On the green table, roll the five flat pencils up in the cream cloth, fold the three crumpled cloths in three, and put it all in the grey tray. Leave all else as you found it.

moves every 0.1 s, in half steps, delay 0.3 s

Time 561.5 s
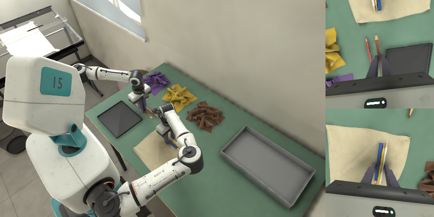C550 R493756406500600500573500569036e515675336 L454747454500600500427500432012e379673462

R502476498
R507482493
R517486490 L500500498
R530488484 L505500493
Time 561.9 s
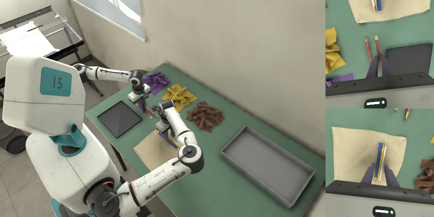C550 R494750406500600500573500569036e515672335 L454747454500600500427500432012e379673462

R540490477 L510500487
R551490470 L519500474e520494496
R558490465500500500503 L530500462e533492492
R564492462 L538500451e541496489
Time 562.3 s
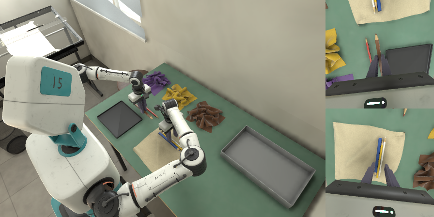C550 R499747403500600500573500569036e517671332 L455747453500600500427500432012e380673461

R568494462500500500504 L544500444e552498484
R570492461 L549500438e556500481
R570492461 L552500433e560498477
R566494462 L554502429
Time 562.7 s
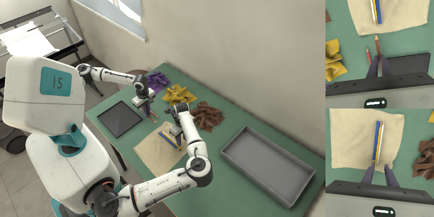C550 R512745395500600500573500569036e521670322 L462747444500600500427500432012e387672460

R560496465 L554502427
R553494472 L554500429
R543496475 L554500431
R530498482 L551502436e554500459
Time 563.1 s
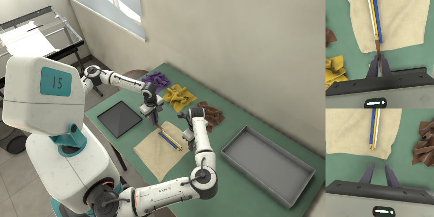C550 R527744387500600500573500569040e523670312 L473747429500600500427500432012e401672454

R521498489 L545502440e551496458
R509498495 L538500449
L531500458
L523500471
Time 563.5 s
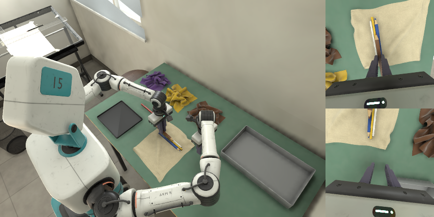C550 R535743382500600500573500569040e524671308 L485748414499600500427500432012e415673445

L516500484
L507500493
L502500498
hold
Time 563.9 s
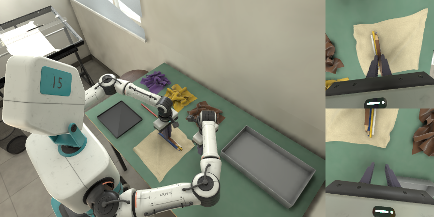C550 R536743381500600500573500569040e524671307 L491748406500600500427500432012e423673438

hold
L500504500
L500508500
L500514500
L502518498
